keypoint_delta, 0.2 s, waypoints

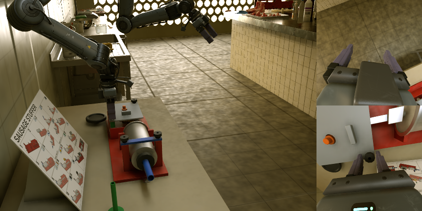R -214 521 1239, 0 100 0, 22 0 -98, 39. L 269 296 1679, 62 77 -15, -35 10 -93, 94. Base. Camera 643, -1 37 93, 100 4 0

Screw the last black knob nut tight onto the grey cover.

R500500500477500490523500510 L500500500 B500500500
